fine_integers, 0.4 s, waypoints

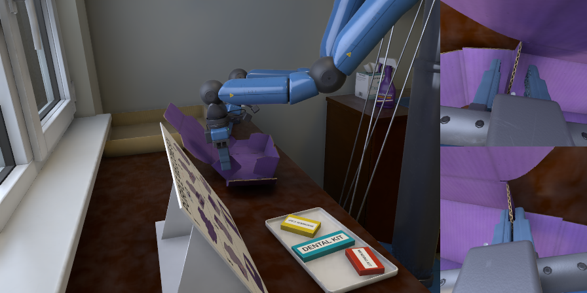R 564 -130 62, 29 30 -91, 26 -94 -22, 6. L 569 105 60, -12 1 -99, -3 -100 0, 34. Base. Camera 596 1161 503, -1 -94 -34, -100 3 -5
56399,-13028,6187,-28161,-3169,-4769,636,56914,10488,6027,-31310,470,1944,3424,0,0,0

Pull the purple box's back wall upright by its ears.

56434,-13025,6017,-28168,-3172,-4745,0,56937,10494,6005,-31309,470,1949,24,-6,2,1
